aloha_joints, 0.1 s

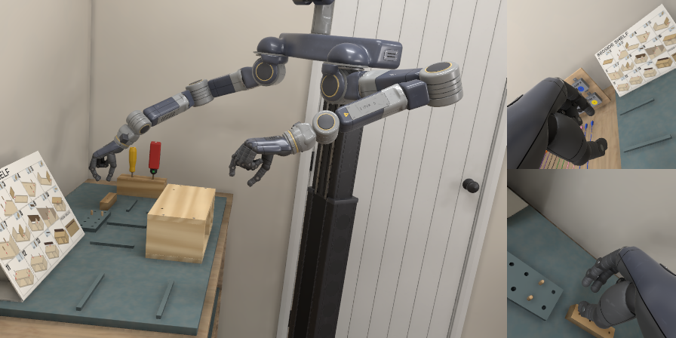R joints 49 67 -101 61 38 -47 63, 622 -370 160, -1 -2 -100, 89 -45 0, 19, tips 15 30 125, 24 64 125, 6 64 125, -10 40 66, -22 39 60. L joints 99 97 -117 119 46 -2 37, 439 313 356, 40 -13 -91, -85 30 -42, 22, tips 15 -21 124, 15 -73 125, 7 -43 74, -10 -40 66, -21 -39 59. Torso joints 824. Base. Camera 1006 1330 678, -49 -84 -25, -87 48 10
[1.729, 1.691, -2.037, 2.081, 0.798, -0.029, 0.646, 0.23, 0.015, -0.021, 0.124, 0.015, -0.073, 0.125, 0.007, -0.043, 0.074, -0.010, -0.040, 0.066, -0.021, -0.039, 0.059, 0.850, 1.162, -1.767, 1.059, 0.663, -0.827, 1.103, 0.20, 0.015, 0.030, 0.125, 0.024, 0.064, 0.125, 0.006, 0.064, 0.125, -0.010, 0.040, 0.066, -0.022, 0.039, 0.060, 0.824, 0.000, 0.000, 0.000]

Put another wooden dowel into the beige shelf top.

[1.726, 1.687, -2.041, 2.075, 0.796, -0.027, 0.644, 0.23, 0.015, -0.020, 0.124, 0.015, -0.073, 0.125, 0.007, -0.043, 0.074, -0.010, -0.040, 0.066, -0.021, -0.039, 0.060, 0.853, 1.149, -1.800, 1.029, 0.728, -0.700, 0.938, 0.20, 0.015, 0.029, 0.125, 0.024, 0.064, 0.125, 0.006, 0.064, 0.126, -0.010, 0.040, 0.066, -0.021, 0.039, 0.060, 0.824, 0.000, 0.000, 0.000]
